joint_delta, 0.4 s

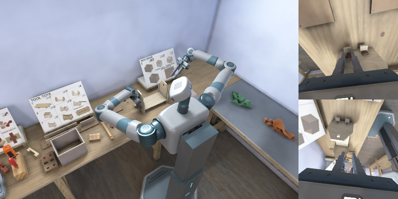R joints 105 74 -100 98 131 -76 -67, 552 -373 1182, 3 64 -77, -100 5 -1, 30. L joints 74 20 -91 91 83 -66 -23, 603 -43 927, -2 -34 -94, 100 -4 0, 25. Torso joints 813. Base. Camera -495 649 2342, 57 -41 -71, -57 -82 3

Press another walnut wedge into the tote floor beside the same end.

L486497496488490510492475 B500500500
